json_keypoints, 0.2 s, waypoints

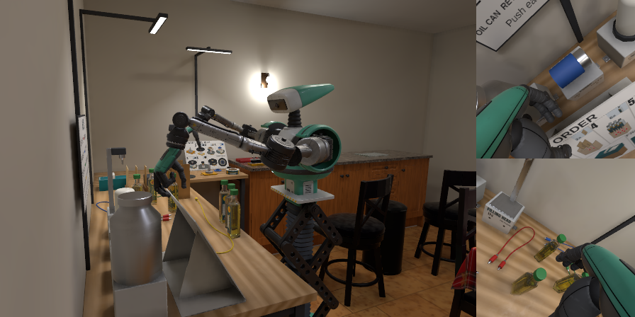R 440 -381 357, 1 0 -100, 100 -5 1, 96, tips 15 -12 123, 21 106 124, 4 106 125, -13 107 122, -28 104 102. L 610 297 302, -39 -3 -92, -92 -5 39, 40, tips 15 -19 124, 24 -75 125, 6 -75 125, -10 -40 66, -21 -39 59. Base. Camera 741 1288 547, -32 -93 -15, -94 33 1
{"right": {"points": [438.8, -380.9, 477.4, 381.6, -378.5, 357.0, 497.5, -383.8, 357.8], "thumb": [15.0, -12.0, 123.1], "index": [21.1, 105.6, 124.2], "middle": [3.9, 106.3, 125.3], "ring": [-12.5, 106.7, 121.6], "little": [-28.1, 104.4, 102.2]}, "left": {"points": [656.6, 300.6, 412.4, 582.1, 295.0, 313.7, 637.7, 298.2, 290.1], "thumb": [15.3, -19.0, 124.4], "index": [23.7, -74.5, 125.4], "middle": [6.3, -74.5, 125.0], "ring": [-9.8, -40.1, 65.9], "little": [-21.5, -39.3, 59.2]}, "base": [0.0, 0.0, 0.000]}

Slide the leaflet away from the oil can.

{"right": {"points": [438.6, -380.7, 478.2, 381.3, -378.5, 357.9, 497.2, -383.4, 358.6]}, "left": {"points": [663.4, 309.8, 403.6, 587.7, 303.1, 306.0, 642.5, 307.7, 281.7], "thumb": [15.4, -18.7, 124.4], "index": [23.7, -74.5, 126.1], "middle": [6.3, -72.8, 125.0], "ring": [-9.8, -40.1, 65.8], "little": [-21.4, -39.0, 59.3]}, "base": [0.0, 0.3, 0.000]}
